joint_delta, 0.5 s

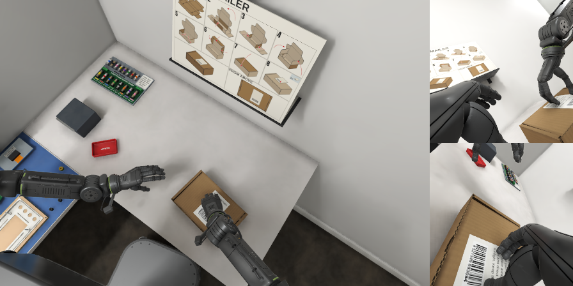R joints 44 62 -85 117 30 -36 30, 410 -180 91, 5 -5 -100, 71 70 0, 38, tips 13 14 105, 18 65 105, 3 64 105, -10 66 103, -23 67 92. L joints 37 50 -88 108 81 21 -24, 416 28 150, 33 -66 -68, -51 48 -71, 81, tips 13 11 103, 18 -89 104, 3 -90 105, -11 -90 103, -23 -87 86. Torso joints 831. Base. Camera 276 -251 1112, 34 13 -93, 36 -93 0

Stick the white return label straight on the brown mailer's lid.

R463499507528441481540499t500500500i500500500m500500500r500499500l500500500 L511505491496470496541500t500500500i500500500m500501501r500500500l500500500 B500500500
